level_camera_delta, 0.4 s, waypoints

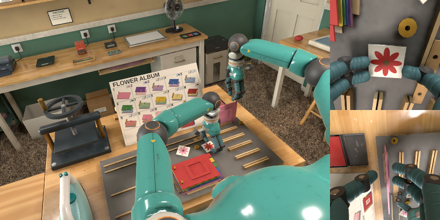R 243 585 877, -1 100 0, 34 1 -94, 22, tips 0 -20 145, 12 19 147, -12 19 147. L 125 740 727, 1 100 -1, -43 1 90, 43, tips 0 32 129, 12 -28 131, -12 -28 130. Base. Camera 1638, -6 59 81, 100 10 0

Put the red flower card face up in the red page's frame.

R501533499500499500499t500500500i500500500m500500500 L491461479501500500485t500496498i500503499m500504499 B500500500
